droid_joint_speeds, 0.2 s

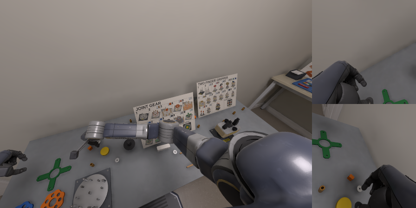R joints -15 54 -64 69 29 -64 31, 460 217 144, 0 0 -100, 71 71 0, 15, tips 15 25 124, 15 68 125, 7 43 73, -10 40 66, -21 40 59. L joints 82 27 -37 116 38 -91 -14, 405 441 251, 17 3 -99, -97 -18 -17, 14, tips 15 -26 124, 15 -68 125, 7 -43 74, -10 -40 66, -22 -39 59. Torso joints 663. Base. Head -20 46. Camera 109 -23 726, 65 -24 -72, -34 -94 0

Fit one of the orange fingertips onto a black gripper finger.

[0.01, -0.01, 0.00, 0.02, -0.01, -0.01, 0.01, 0.84, 0.000, 0.000, 0.000, 0.000, 0.000, 0.000, 0.000, 0.000, 0.000, 0.000, 0.000, 0.000, 0.000, 0.000, 0.000, 0.01, 0.00, 0.00, 0.01, 0.00, -0.01, 0.00, 0.85, 0.000, 0.000, 0.000, 0.000, 0.000, 0.000, 0.000, 0.000, 0.000, 0.000, 0.000, 0.000, 0.000, 0.000, 0.000, 0.000, 0.055, 0.187, 0.01, 0.00, 0.00]
